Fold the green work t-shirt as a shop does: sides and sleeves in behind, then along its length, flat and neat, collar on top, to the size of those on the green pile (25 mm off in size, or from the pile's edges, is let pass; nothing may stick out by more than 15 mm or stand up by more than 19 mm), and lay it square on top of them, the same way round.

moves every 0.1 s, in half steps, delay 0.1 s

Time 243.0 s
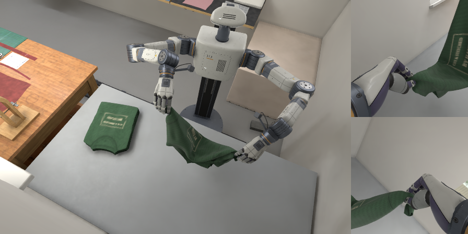C557 R501692383496588453492453412001t514536625i521552626m503553626r487548622l472549609e457701482 L581737353463593503569525569001t517466624i522449626m502451627r488453622l472451609e669713427

R524456483490500500500e522474487 L452526513508510508500
R524460483490500500500 L454524513508510508500
R522462485490500500500 L456522513506510508500e478514489
R520466487492500500500 L460522513506508508500
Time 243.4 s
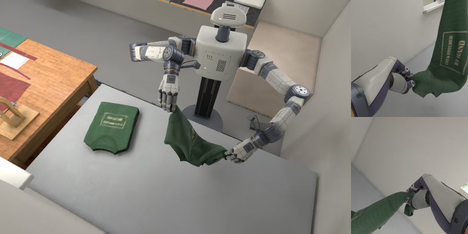C557 R506684380495585448492447415001t514536625i521552626m503553627r487548622l472549609e462697479 L571742356458590511572525565001t517466624i522449626m502451627r488453622l472451609e664717424

R518468487492500500500 L466520511506506508500
R518470489494500500500 L468520509504506506500
R514476490494500502500 L476516507504506504500
R508486494 L484510504
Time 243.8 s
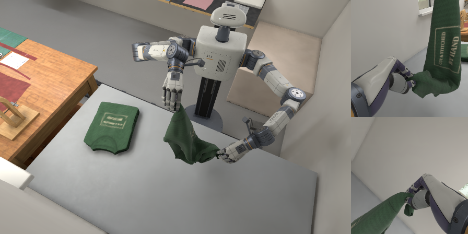C557 R510677377495582444493443418001t514536625i521552626m503553627r487548622l472549609e465694477 L564746358455588516574526562001t517466624i522449626m502451627r488453622l472451609e660720422

R502496498 L494502502
hold
hold
hold
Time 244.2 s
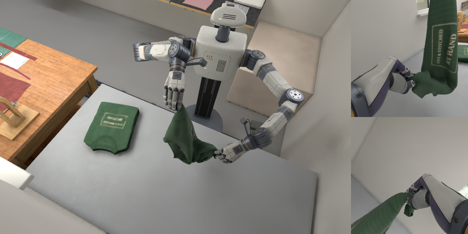C557 R510676376494582443493442419001t514536625i521552626m503553627r487548622l472549609e466694476 L562747358455588517574526562001t517466624i522449626m502451627r488453622l472451609e660720422

hold
hold
hold
hold
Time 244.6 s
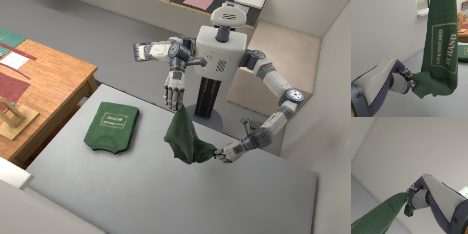C557 R510676376494582443493442419001t514536625i521552626m503553627r487548622l472549609e466694476 L563747358455588517574526562001t517466624i522449626m502451627r488453622l472451609e660720422

R500496502
R500494502e500492500 Le502496500
R500488500e500488500 L500502500
R500486500e500484500 Le502492500
R500482500e500482500 Le502492500
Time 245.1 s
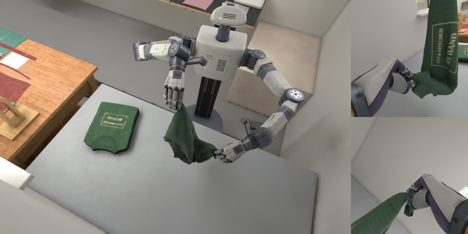C557 R510674376494582443493442419001t514536625i521552626m503553627r487548622l472549609e466692476 L563747358455588517574526562001t517466624i522449626m502451627r488453622l472451609e660719422

R502478502e500478500 Le502488500
R500476502e500476500 Le502488500
R500472500e500472500 Le502486500
R500468500e500468500 Le502484500
